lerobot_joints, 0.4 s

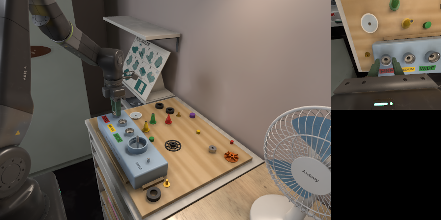R joints -41 35 92 0 52 41, 449 258 987, 0 0 -100, 0 -100 0, 35. Torso joints 508. Base. Camera 200 -486 1464, 48 71 -52, 85 -53 5
{"j1.pos": -41.5, "j2.pos": 35.0, "j3.pos": 92.4, "j4.pos": 0.2, "j5.pos": 52.5, "j6.pos": 41.3, "grip.pos": 32, "t1.pos": 508.2, "forward.pos": 0.0, "left.pos": 0.0, "turn_left.pos": 0.0}

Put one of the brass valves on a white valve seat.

{"j1.pos": -42.3, "j2.pos": 34.4, "j3.pos": 91.1, "j4.pos": 0.1, "j5.pos": 54.4, "j6.pos": 42.2, "grip.pos": 20, "t1.pos": 508.2, "forward.pos": 0.0, "left.pos": 0.1, "turn_left.pos": 0.0}
